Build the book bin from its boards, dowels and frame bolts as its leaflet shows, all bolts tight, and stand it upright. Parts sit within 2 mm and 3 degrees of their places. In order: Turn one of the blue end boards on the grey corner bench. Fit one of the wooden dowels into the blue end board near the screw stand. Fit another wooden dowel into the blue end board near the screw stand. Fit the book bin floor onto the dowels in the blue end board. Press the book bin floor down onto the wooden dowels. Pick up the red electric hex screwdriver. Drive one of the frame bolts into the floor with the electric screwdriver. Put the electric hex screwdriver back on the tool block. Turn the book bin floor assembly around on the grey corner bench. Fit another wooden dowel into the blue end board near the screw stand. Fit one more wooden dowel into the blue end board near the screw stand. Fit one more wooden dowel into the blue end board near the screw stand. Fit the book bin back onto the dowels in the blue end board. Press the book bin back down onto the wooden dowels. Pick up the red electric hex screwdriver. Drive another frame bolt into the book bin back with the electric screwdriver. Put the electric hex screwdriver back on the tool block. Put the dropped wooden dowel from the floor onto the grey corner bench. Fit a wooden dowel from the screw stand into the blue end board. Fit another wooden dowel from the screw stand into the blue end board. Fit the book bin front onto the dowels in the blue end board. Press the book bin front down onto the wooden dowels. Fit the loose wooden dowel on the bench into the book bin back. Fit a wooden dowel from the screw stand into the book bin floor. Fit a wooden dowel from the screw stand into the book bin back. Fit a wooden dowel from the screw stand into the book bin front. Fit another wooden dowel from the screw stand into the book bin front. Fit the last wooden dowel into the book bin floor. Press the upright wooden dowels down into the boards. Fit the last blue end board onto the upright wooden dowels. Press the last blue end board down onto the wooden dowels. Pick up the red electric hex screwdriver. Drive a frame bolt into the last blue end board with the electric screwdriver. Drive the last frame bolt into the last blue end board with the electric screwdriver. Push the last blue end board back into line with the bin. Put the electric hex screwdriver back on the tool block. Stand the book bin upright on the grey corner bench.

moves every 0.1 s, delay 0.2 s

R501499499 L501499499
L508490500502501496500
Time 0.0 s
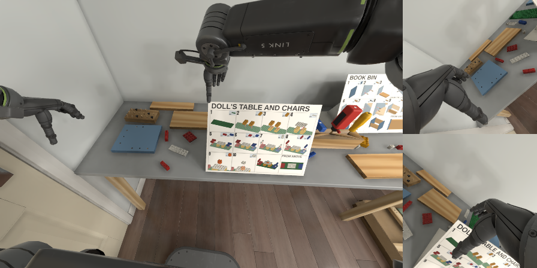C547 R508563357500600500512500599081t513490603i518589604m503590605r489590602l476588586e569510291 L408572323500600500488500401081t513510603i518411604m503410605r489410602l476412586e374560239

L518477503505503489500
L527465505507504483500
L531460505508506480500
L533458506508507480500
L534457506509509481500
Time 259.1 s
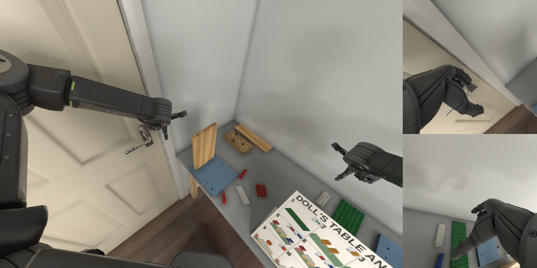C547 R645633317506600499599495515061t512489603i513588604m505537562r491534556l482533550e629559245 L460611356500600500556500417058t513496605i518426605m503425605r489425602l476424591e414530305

B501481579
B501482577
B500483573
B500484568
B500486563
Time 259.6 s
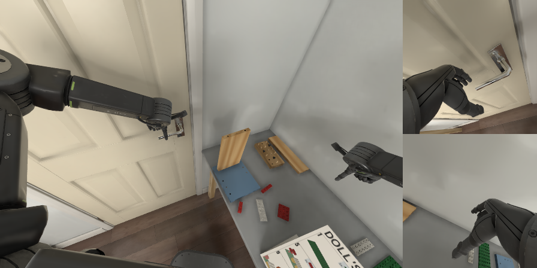C547 R645633317506600499599495515061t512489603i513588604m505537562r491534556l482533550e629559245 L460611356500600500556500417058t513496605i518426605m503425605r489425602l476424591e414530305

B500487557
L498500499 B499489549
B499491541
B500493533
B500494524
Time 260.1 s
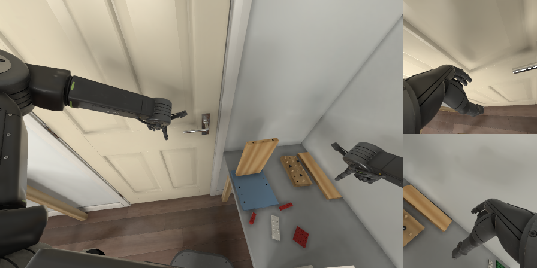C547 R645633317506600499599495515061t512489603i513588604m505537562r491534556l482533550e629559247 L460611356500600500556500417058t513496605i518426605m503425605r489425602l476424591e413530304

B500496514
hold
hold
hold
hold
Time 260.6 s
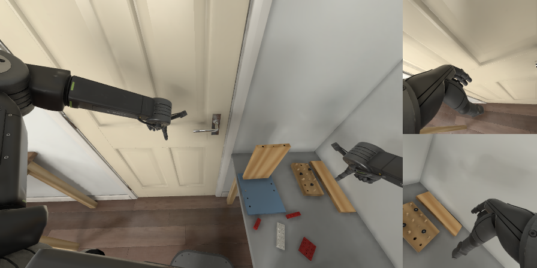C547 R645633317506600499599495515061t512489603i513588604m505537562r491534556l482533550e629559245 L460611356500600500556500417058t513496605i518426605m503425605r489425602l476424591e413530305

R499520499500493501500t500503501i500497501
R499542499500485501500t500508501i500492500 L500499499
R499558499500480502500t500511497i500488494 L501499499
R499561499500478502500t500511494i500488490
R500562498500478502500t500511488i500489487 L501499499
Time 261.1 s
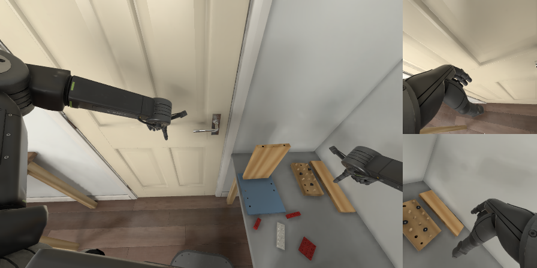C547 R646636317505600499598495519059t513490604i513587605m505537562r491534556l482533550e629560245 L460611356500600500556500417058t513496605i518426605m503425605r489425602l476424591e414530305

R499562498500477502500t500511489i500490492 L500499498
R498560500501477502500t501512492i501490496 L500499498
R498555504501477502500t501511496i501490499 L500499498
R498539515501478502500t501509499i501494500e485522525 L500499499
R497523524500479501500t501509500i501495500 L500499499
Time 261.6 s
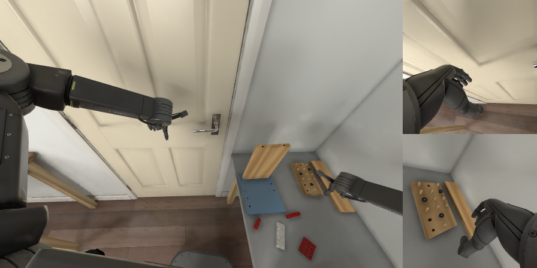C547 R645663317502600499587498549030t513509593i513567592m505537562r491534556l482533550e626570251 L460611356500600500556500417058t513496605i518426605m503425605r489425602l476424591e414530305

R497509523500485501500t500504500i500498499 L500499499
R498502513t500504498i501491496m500500498r500500498l500500498
R499499504501497500500t500497500i500497500m500500501r500500499l500499500
Rt500501500i500499501m500500501
Rt500503499i500498500m500500501l500500501
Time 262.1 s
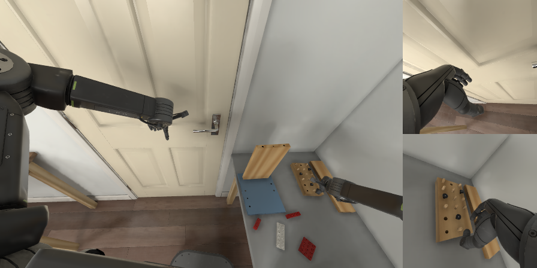C547 R645677325500600499569501572013t514522591i514558591m505537562r491534556l482533550e621576259 L461611356500600500556500417058t513496605i518426605m503425605r489425602l476424591e414530305

Rt501512496i502489495m500500498r500501498l500501498
Rt500501500i500499500m501500500r500500501l500501500
Rt500498501i499504502m500500501r500500501
hold
R498499499 L498499500
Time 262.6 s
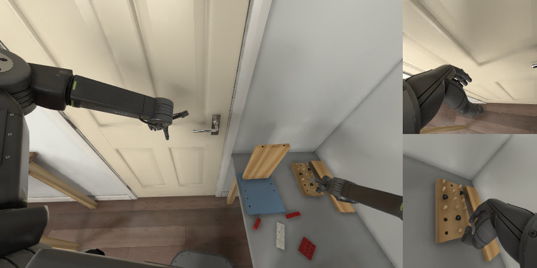C547 R645677325500600500568500573001t514528588i516548589m505536561r491534554l482533549e621576259 L461611356500600500556500417058t513496605i518426605m503425605r489425602l476424591e414530306

hold
hold
hold
R499510499
R500521498
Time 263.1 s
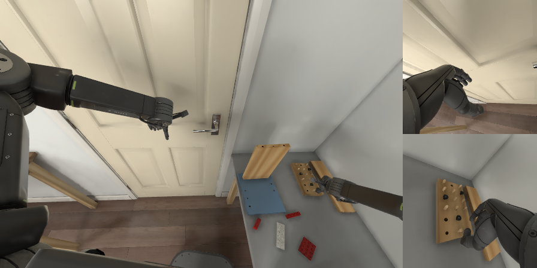C547 R645677325500600500568500573010t514524590i514555592m505536563r491534555l482533550e621576259 L461611356500600500556500417058t513496605i518426605m503425605r489425602l476424591e414530306

R500524497
R499519497
R499513498
R499509498
R499505499
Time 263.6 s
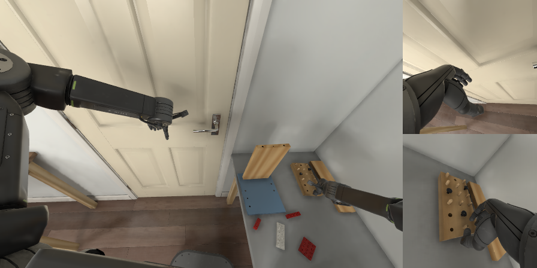C547 R645685325500600500568500573010t514523590i514556592m505536563r491534555l482533550e617582261 L461611356500600500556500417058t513496605i518426605m503425605r489425602l476424591e414530305

hold
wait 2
Rt500502500i500497500
Rt501505500i501495500
Ri501495500
Rt500503500
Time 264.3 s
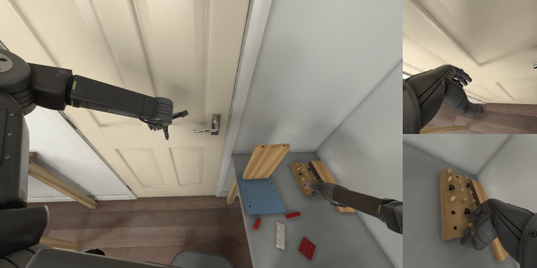C547 R645687325500600500568500573009t514524590i514555592m505536563r491534555l482533550e616585262 L461611356500600500556500417058t513496605i518426605m503425605r489425602l476424591e414530306

Ri500501500
Rt500501500
Rt500501500
Rt500503500
Rt500504500
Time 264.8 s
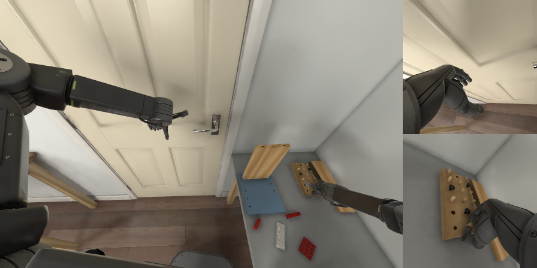C547 R645687325500600500568500573003t514528590i515552592m505536563r491534555l482533550e616585262 L461611356500600500556500417058t513496605i518426605m503425605r489425602l476424591e414530305

hold
Rt500503500
Rt500499499i500498499
Rt500502498i500496498m500500498r500500499l500500499
Rt501504497i501493497m500500497r500500497l501500498
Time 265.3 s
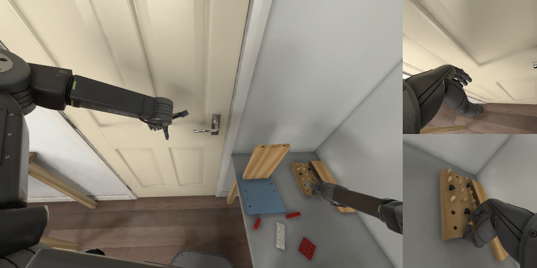C547 R645687325500600500568500573000t515532591i515553592m505536563r491534555l482533550e616585262 L461611356500600500556500417058t513496605i518426605m503425605r489425602l476424591e414530306

Rt501506497i501494497
Rt501506497i501494498m500500497l501500498
Rt501507497m500500497r500500498l500500498
Rr500500498
Rm500500497r500500498l500500498
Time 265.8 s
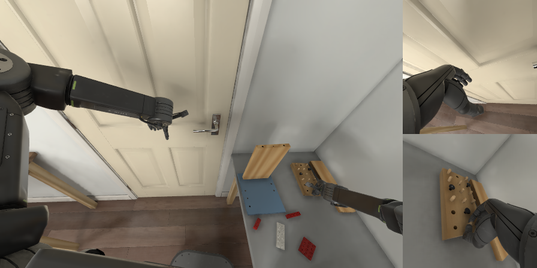C547 R645687325500600500568500573000t515532590i516549590m505536559r492534553l482533548e616585262 L461611356500600500556500417058t513496605i518426605m503425605r489425602l476424591e414530306

Ri501495498r500500498
Rt501508496m500500497r500500498l501501498
hold
Rr500501498l500501498
R499497499t501506497m500501499
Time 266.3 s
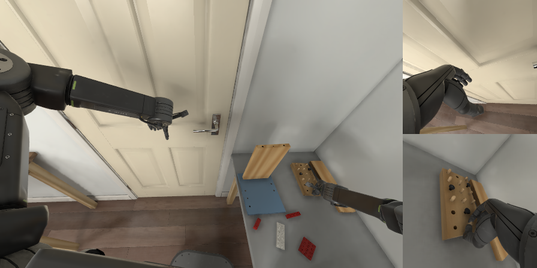C547 R645687325500600500568500573000t515532590i516548591m505536555r492534550l482534545e616585262 L461611356500600500556500417058t513496605i518426605m503425605r489425602l476424591e414530306

R499495499i500496498m500501499
R499492499t501505498r500501499l500501499
R499489499i501497499m500501499
R499487499t501504498
R499486499r500501500
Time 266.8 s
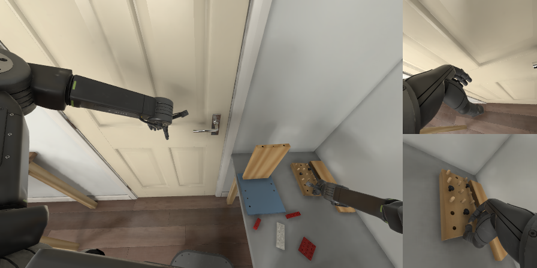C547 R645686325500600500568500573000t515532590i515549591m505537553r492535548l482535543e616584262 L461611356500600500556500417058t513496605i518426605m503425605r489425602l476424591e414530306

R499484498t501503498i500498499m500500501l500499501
R499480499t500502499i499499500m500499502r500500501
R499482499m500499503r500499502l501499502
Rm500499503
Ri500498499r500500502l501499502
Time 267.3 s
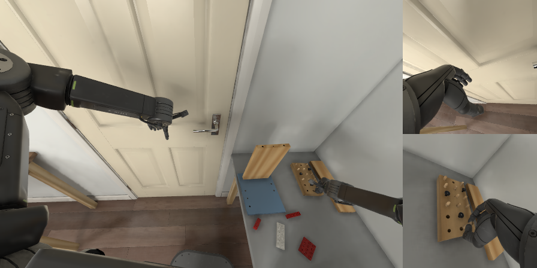C547 R645680325500600500568500573000t515532590i516549591m505538553r492536548l482535543e620579259 L461611356500600500556500417058t513496605i518426605m503425605r489425602l476424591e414530305

hold
hold
R479498495500504500500
R458497490500508500500
R443495487500510500500
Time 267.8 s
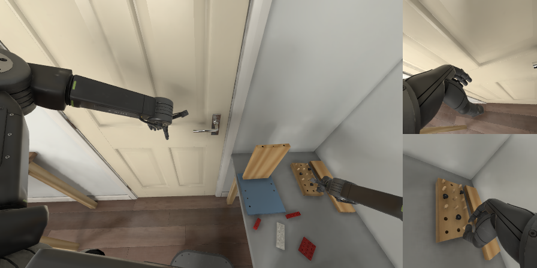C547 R645677325500600500568500573000t515532590i515549592m505537556r492535550l482533546e621577259 L461611356500600500556500417058t513496605i518426605m503425605r489425602l476424591e414530305

R439495486500511500500e500500501
R438496486500511500500e497502506
R439496487500511500500t501503499i501497499m500500501 L499500499
R439497486499511500500
R438498486499511500500t501504498i501497498m500501500l500501499
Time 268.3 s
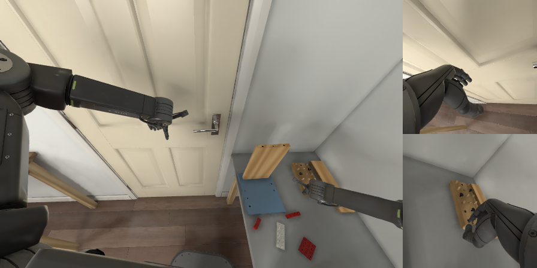C547 R626676321500600500577500564000t515532590i515549592m505537556r492535550l482533546e622576257 L461611356500600500556500417058t513496605i518426605m503425605r489425602l476424591e414530306

R438501486499511500500i500497498m500500499r499500499
R438504486500510500500e479516526
R438508486500510500500m500500499e473513535
R439509486500511500500e467510542
R440511487499511500500e459507548
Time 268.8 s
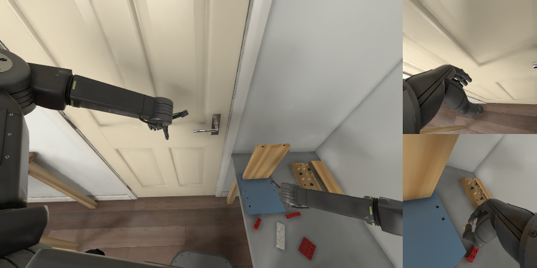C547 R597676315500600500587500549000t515532590i515549591m505537556r491535550l482534545e617581264 L461611356500600500556500417058t513496605i518426605m503425605r489425602l476424591e414530306

R440511487499511500500e449501554
R441511487499510500500e440498555
R445510488500510499500e438498548
R462507492500507499500e454499531
hold
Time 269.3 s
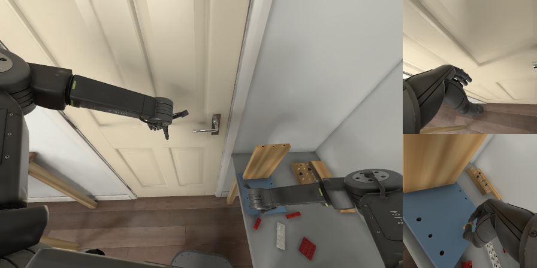C547 R573680309500600500593500536000t515532590i515549591m505537556r491535550l482534545e598584284 L461611356500600500556500417058t513496605i518426605m503425605r489425602l476424591e415530305

Ri500497499r500500499
R500500498t500502499i500498500r501500500
Rm500500501
R499500499r500500501l500499501
R496501500499500499500e492500504
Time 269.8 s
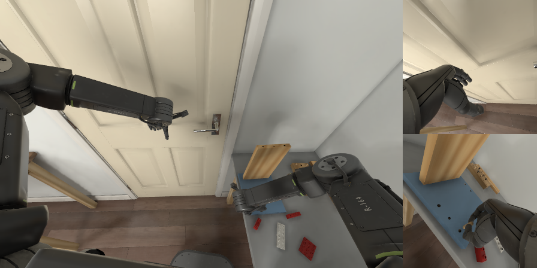C547 R562683307501600500596499529000t515532590i515549591m505537556r491535549l482534545e587584291 L461611356500600500556500417058t513496605i518426605m503425605r489425602l476424591e415530305

R493503500499500498500e484501508
R494504500e485501507
R496504499500500498500
R499504499
R500504498
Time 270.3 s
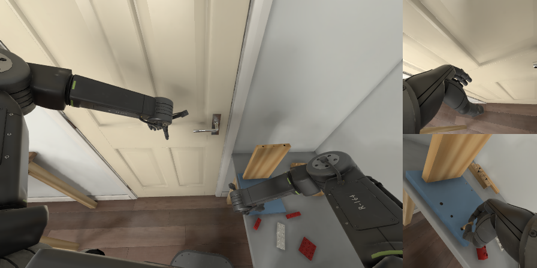C547 R560683307502600499596498529000t515532590i515549592m505537556r492535550l482533546e584584293 L461611356500600500556500417058t513496605i518426605m503425605r489425602l476424591e415530305

R501504499
R501503499
R500504499
R500504499
R500504499
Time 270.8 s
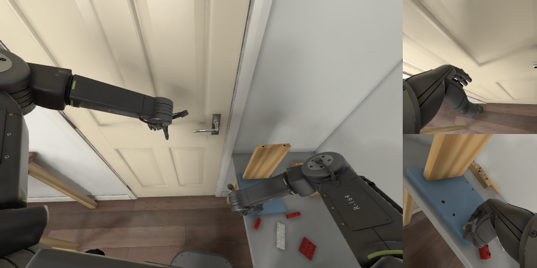C547 R560685307503600499596497529000t515532590i515549592m505537556r492535550l482533546e582585293 L461611356500600500556500417058t513496605i518426605m503425605r489425602l476424591e415530305

hold
hold
hold
hold
hold
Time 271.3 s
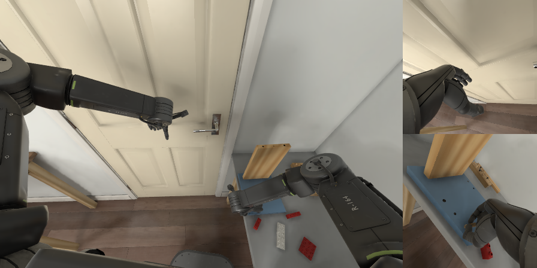C547 R560687307503600499596497529000t515533590i515549592m505537556r492535550l482533546e581586293 L461611356500600500556500417058t513496605i518426605m503425605r489425602l476424591e415530305

Rm500500501
R501499499t500501500i500499499
Rt500503501i501496500m500500506r500499505l501499504
hold
R501500498i500496501
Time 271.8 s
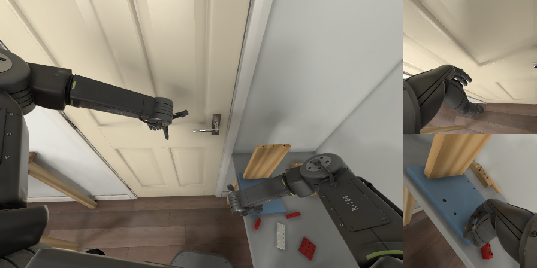C547 R560687307503600499596497529000t515534589i515547591m505537557r492535550l482533546e581586293 L461611356500600500556500417058t513496605i518426605m503425605r489425602l476424591e415530305

Rt500501499i500499499
Rt500504497i500496497m500500498r500500499l500501499
Rt500504498i501496498m500500497r500500497l500500498
Rt500503499i500497499
R500497499m500500497l500500498
